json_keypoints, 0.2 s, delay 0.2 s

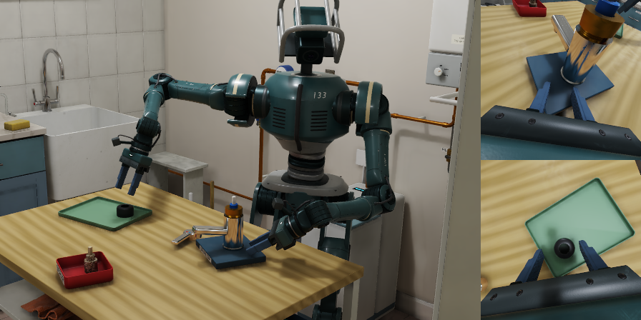R 330 -517 96, 34 -25 -91, -57 -82 1, 69. L 522 -44 36, 8 -84 -54, -100 -9 0, 40. Base. Camera 2095 343 753, -93 -25 -28, -27 96 2
{"right": {"points": [289.7, -487.1, 205.2, 355.4, -480.5, 95.6, 304.8, -553.6, 96.9]}, "left": {"points": [512.8, 56.5, 101.4, 491.8, -46.5, 36.2, 552.1, -41.2, 36.3]}, "base": [0.0, 0.0, 0.000]}

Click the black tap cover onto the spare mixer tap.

{"right": {"points": [288.9, -490.2, 179.0, 356.8, -485.8, 70.5, 303.6, -557.1, 70.9]}, "left": {"points": [511.6, 56.1, 85.3, 490.0, -44.0, 15.8, 550.3, -38.7, 15.7]}, "base": [0.1, 0.0, 0.000]}
